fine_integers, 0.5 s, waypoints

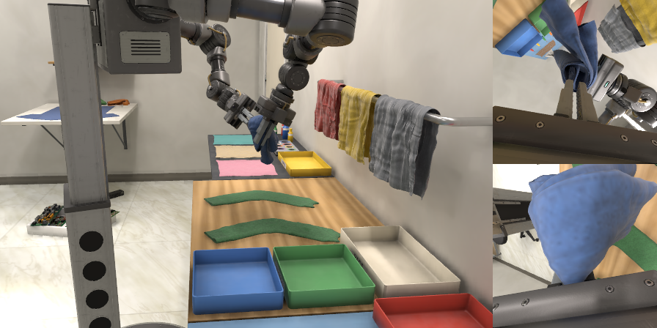R 371 -133 268, -41 17 -90, 91 3 -41, 8. L 387 -23 307, -4 -98 -18, 59 -17 79, 8. Base. Camera -136 -1211 537, 38 88 -28, 92 -39 1
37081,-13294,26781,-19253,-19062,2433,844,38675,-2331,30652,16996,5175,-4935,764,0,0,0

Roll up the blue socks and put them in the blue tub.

37000,-15224,26504,-19249,-19069,2435,520,38669,-2318,30652,17001,5170,-4923,882,-1,0,-1
